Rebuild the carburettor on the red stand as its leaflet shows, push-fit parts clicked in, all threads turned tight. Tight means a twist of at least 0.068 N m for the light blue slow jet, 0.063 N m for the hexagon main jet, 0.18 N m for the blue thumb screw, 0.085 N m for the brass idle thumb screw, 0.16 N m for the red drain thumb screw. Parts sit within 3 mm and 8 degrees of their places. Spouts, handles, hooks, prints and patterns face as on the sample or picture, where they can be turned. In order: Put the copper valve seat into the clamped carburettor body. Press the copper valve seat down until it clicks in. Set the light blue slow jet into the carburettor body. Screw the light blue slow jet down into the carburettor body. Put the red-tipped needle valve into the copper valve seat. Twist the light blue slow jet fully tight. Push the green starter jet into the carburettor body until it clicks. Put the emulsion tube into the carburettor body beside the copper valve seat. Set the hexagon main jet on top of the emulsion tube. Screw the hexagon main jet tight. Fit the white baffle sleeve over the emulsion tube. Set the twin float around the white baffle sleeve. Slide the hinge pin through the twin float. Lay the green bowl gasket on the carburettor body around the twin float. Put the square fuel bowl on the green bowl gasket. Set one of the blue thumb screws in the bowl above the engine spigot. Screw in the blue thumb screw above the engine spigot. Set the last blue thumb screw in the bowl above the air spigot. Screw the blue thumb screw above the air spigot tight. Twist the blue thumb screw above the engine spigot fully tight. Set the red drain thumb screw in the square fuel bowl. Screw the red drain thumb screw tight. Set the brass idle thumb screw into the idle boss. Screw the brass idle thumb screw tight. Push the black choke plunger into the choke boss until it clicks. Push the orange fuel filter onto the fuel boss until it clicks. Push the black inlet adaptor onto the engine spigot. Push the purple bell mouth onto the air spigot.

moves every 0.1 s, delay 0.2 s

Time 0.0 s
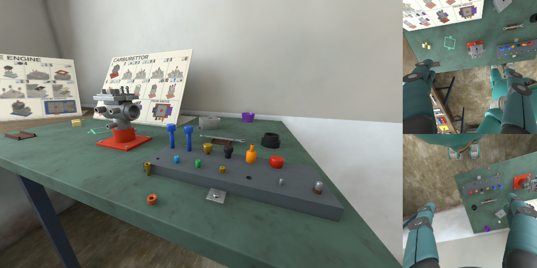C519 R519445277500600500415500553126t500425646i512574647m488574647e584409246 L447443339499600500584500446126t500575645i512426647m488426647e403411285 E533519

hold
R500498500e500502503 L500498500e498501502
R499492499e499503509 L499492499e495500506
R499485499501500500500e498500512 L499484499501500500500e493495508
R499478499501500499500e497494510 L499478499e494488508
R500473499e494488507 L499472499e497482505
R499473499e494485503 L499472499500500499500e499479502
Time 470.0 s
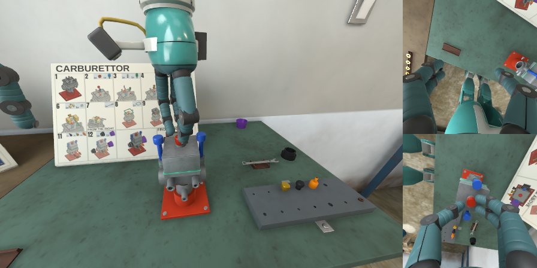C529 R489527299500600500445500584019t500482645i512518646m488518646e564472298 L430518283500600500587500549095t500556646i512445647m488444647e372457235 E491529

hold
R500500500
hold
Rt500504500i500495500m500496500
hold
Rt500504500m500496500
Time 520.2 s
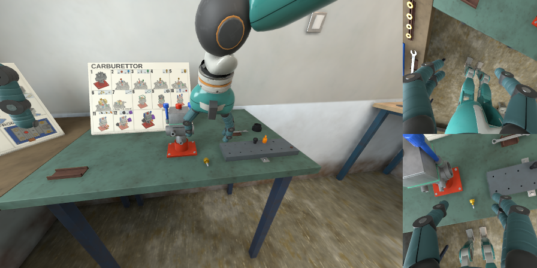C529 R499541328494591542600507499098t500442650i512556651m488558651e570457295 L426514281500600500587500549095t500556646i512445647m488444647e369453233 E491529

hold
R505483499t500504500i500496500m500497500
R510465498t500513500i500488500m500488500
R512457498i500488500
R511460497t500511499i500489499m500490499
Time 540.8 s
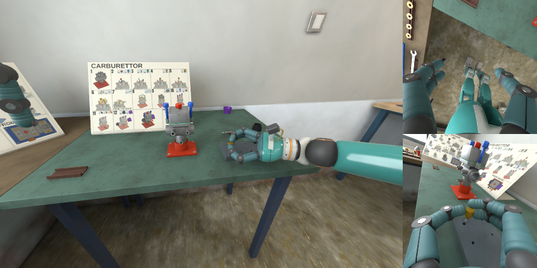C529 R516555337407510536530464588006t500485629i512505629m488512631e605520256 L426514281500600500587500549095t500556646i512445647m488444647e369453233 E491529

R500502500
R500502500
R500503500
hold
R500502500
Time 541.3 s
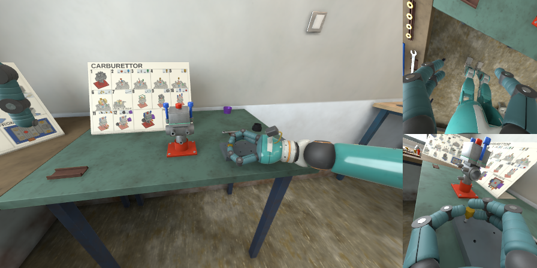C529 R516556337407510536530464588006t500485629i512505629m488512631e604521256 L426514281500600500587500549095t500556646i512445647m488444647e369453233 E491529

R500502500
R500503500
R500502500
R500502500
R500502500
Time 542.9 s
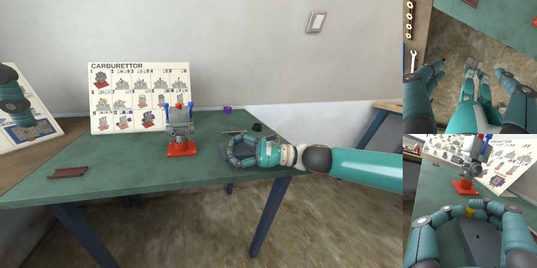C529 R516559337407510536530464588006t500485629i512505629m488512631e602523256 L426514281500600500587500549095t500556646i512445647m488444647e369453233 E491529

hold
Rm500496498
Rt500501499m500498499
Rt500499500i500501500m500501500
Rt500498500i500502500m500502500
Rt500496500i500504500m500503500
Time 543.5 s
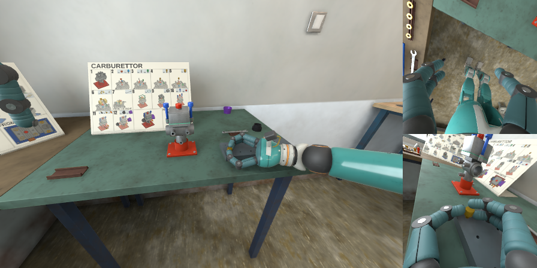C529 R516559337407510536530464588007t500484630i512505629m488512630e602523256 L426514281500600500587500549095t500556646i512445647m488444647e369453233 E491529

Rt500495500i500505500m500504500
Rt500495499i500511501m500506500
Rt500499499m500504500
hold
Ri500504501m500501501
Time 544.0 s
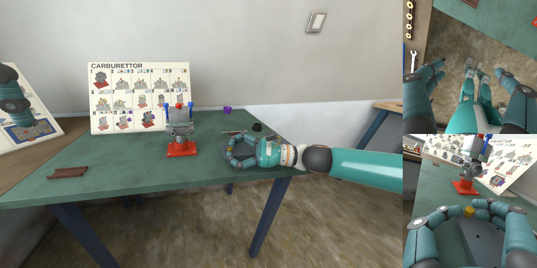C529 R516559337407510536530464588019t500479630i512513629m488517630e602523256 L426514281500600500587500549095t500556646i512445647m488444647e369453233 E491529

Rt500501500
R500498500
R500495500
R500492500
R500490499
R500493500
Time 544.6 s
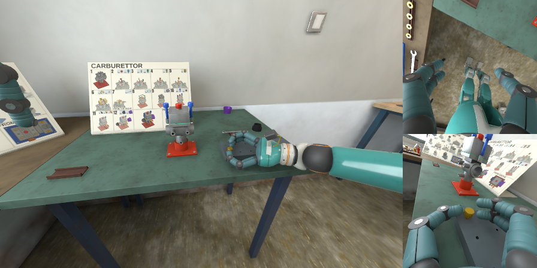C529 R516558337407510536530464588021t500480630i512518630m488519631e603522256 L426514281500600500587500549095t500556646i512445647m488444647e369453233 E491529

hold
hold
hold
hold
R500485499506498494500
R501473499514497487500
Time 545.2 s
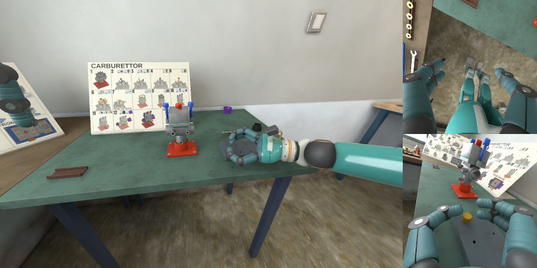C529 R516556337407510536530464588021t500480630i512518631m488519631e604521256 L426514281500600500587500549095t500556646i512445647m488444647e369453233 E491529

R501475501520496481500
R500486500523494478500
R500490501525491476500
R500492500524490476500
R500493500523489477500
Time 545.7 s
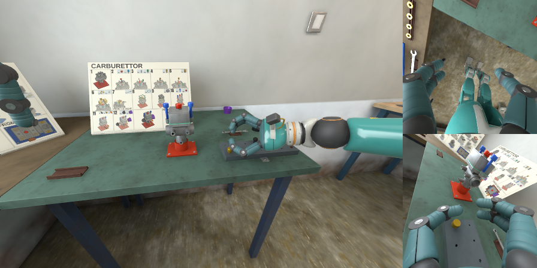C529 R516547337409524535512436576021t500480630i512518631m488519631e612509260 L426514281500600500587500549095t500556646i512445647m488444647e369453233 E491529

R501493500523487477500
R500493501523485477500
R500494501522484477500e496465517
R500495501520483477500e494468516
R499494501520482477500
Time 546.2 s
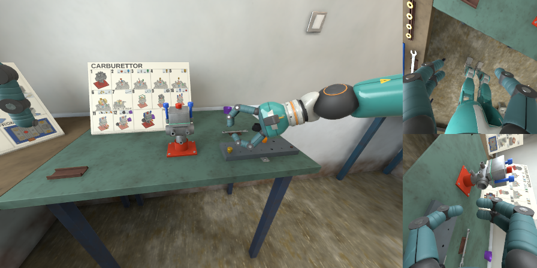C529 R516543337418547531465414537021t500480630i512518631m488519631e614489269 L426514281500600500587500549095t500556646i512445647m488444647e369453233 E491529

R499496500519480478500
R499494500518479479500
R499495500517478479500
R498495500516477479500
R498495500515475479500
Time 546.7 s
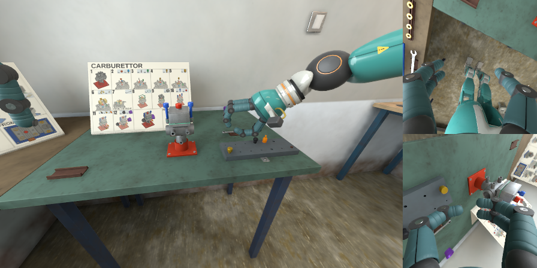C529 R516541337431568526428432487021t500480630i512518631m488519631e610475277 L426514281500600500587500549095t500556646i512445647m488444647e369453233 E491529

R499495501514474480500
R499495501513473480500
R499496501511473481500
R499496500509472482500
R498496500509471482500
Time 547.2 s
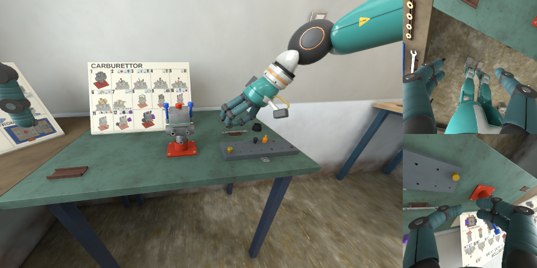C529 R516539337451585519431476432021t500480630i512518631m488519631e601467284 L426514281500600500587500549095t500556646i512445647m488444647e369453233 E491529

R498495500508470483500
R499495501506469483500
R499496501504469484500
R498496500503469484500e476490510
R498496500502468485500
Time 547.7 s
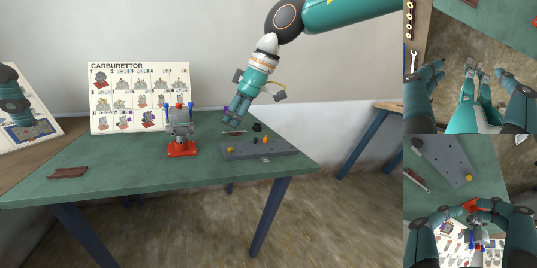C529 R516537337472596511476504403021t500480630i512518631m488519631e591463289 L426514281500600500587500549095t500556646i512445647m488444647e369453233 E491529

R498495501501468486500
R499497501499471488500
R499497501498476490500
R499498500498482492500
R499498500499487495500
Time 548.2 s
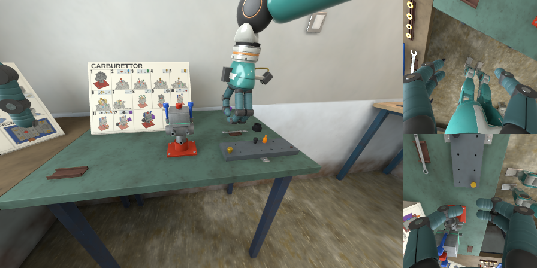C529 R516535337492600503529505404021t500480630i512518631m488519631e581460293 L426514281500600500587500549095t500556646i512445647m488444647e369453233 E491529

R500499500500493497500
R500500500500498499500
hold
hold
Rt500498502i500502502m500502502
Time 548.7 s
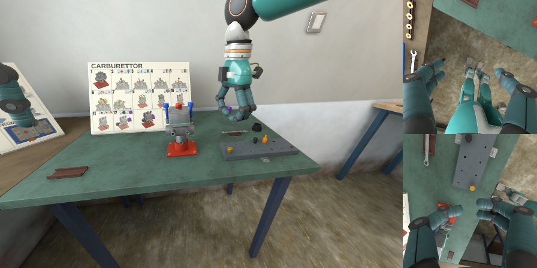C529 R515534337500600500548500412021t500480630i512518631m488519631e575460294 L427514281500600500587500549095t500556646i512445647m488444647e369453233 E491529

Rt500488511i500514511m500513511
Rt500467518i500534517m500534517
Rt500455514i500543514m500543514
Rt500460506i500538506m500538506
hold
Rt500487498i500514498m500514498
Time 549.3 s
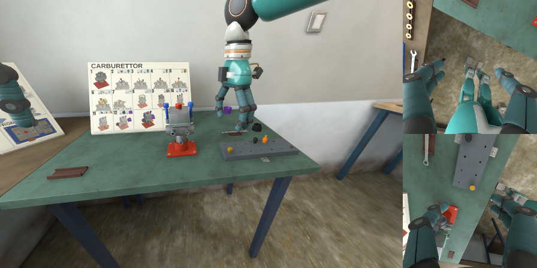C529 R515534337500600500548500412105t500438648i512560648m488560649e575460294 L426514281500600500587500549095t500556646i512445647m488444647e369453233 E491529

hold
hold
hold
R501502500500484500500t500508500i500491500m500492500
R501505499500468500500t500512500i500488500m500488500
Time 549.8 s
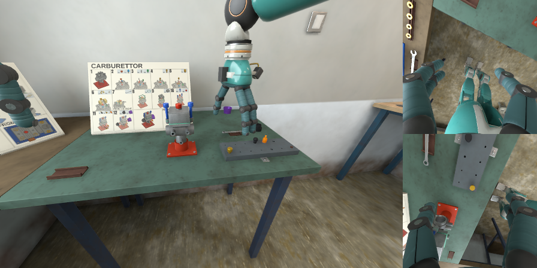C529 R515534337500600500548500412126t500425646i512573647m488573647e575460294 L426514281500600500587500549095t500556646i512445647m488444647e369453233 E491529

R501507499500463500500i500488500
R501507500500463500500t500509499i500489499m500490499
R502507500500462500500t500507500i500489500m500490500
R501506499500462500500t500506500i500488500m500489500
R501506499500463500500t500506500i500487500m500488500
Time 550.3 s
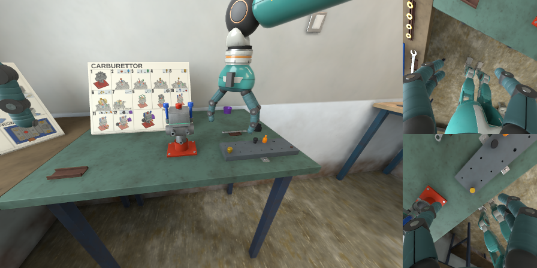C529 R516537337499600500592500460099t500440646i512556646m488557647e576463294 L426514281500600500587500549095t500556646i512445647m488444647e369453233 E491529

R501507499500462499500t500507500i500488500m500489500
R502507500500462499500t500508500i500488500m500489500
R502506500500462500500t500508500i500488500m500488500
R501506499500462500500t500509500i500488500m500488500e502500500
R501506499500463500500t500509500i500488500m500488500e501500500
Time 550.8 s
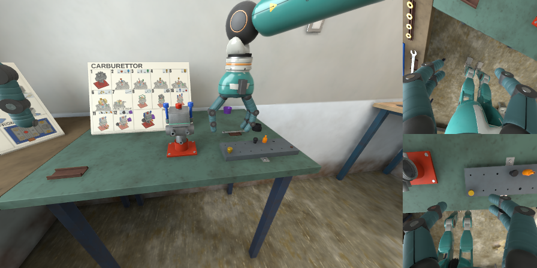C529 R517541337500600500597500522075t500449646i512540647m488543647e576465294 L426514281500600500587500549095t500556646i512445647m488444647e369453233 E491529

R501506499500463500500t500509500i500488500m500488500
R501505500500463500500t500509500i500494500m500488500
R502507499500462500500t500511500i500495500m500494500
R501507499500462500500t500512500i500496500m500494500
R501507500500462500500t500513500
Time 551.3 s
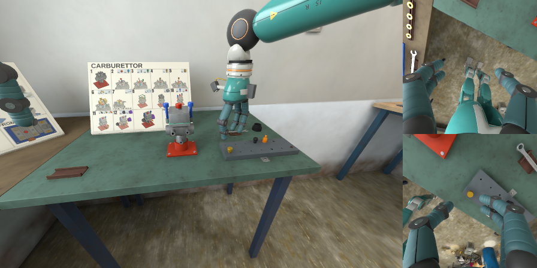C529 R517544336500600500554500584044t500464646i512525647m488524647e577467294 L426514281500600500587500549095t500556646i512445647m488444647e369453233 E491529

R501507500500463500500t500504499i500497499m500495499
R502507500500467500500t500513496i500489497m500489497
R501508499500473500500t500505499i500498500m500498500
R501511499500482500500t500513497i500493498m500493498
R501512500500490500500t500498501i500505501m500506501
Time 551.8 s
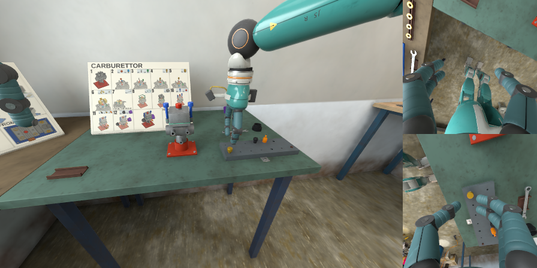C529 R518547336500600500498500600023t500477644i512517645m488517645e577469294 L426514281500600500587500549095t500556646i512445647m488444647e369453233 E491529

R500508501t500497501i500505501m500505501
R500503500500499500500
Ri500503501
R500500500
hold
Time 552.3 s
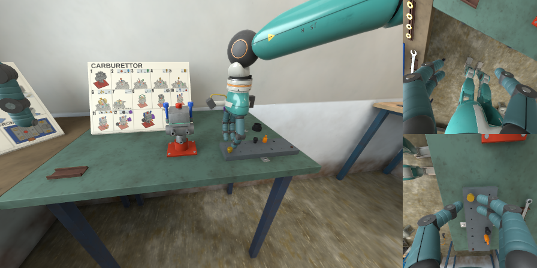C529 R518551336500600499485501599026t500478645i512521646m488521647e577471294 L426514281500600500587500549095t500556646i512445647m488444647e369453233 E491529

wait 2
R499508499
R499516499501500500500
R499517499
R499512500
R500509500
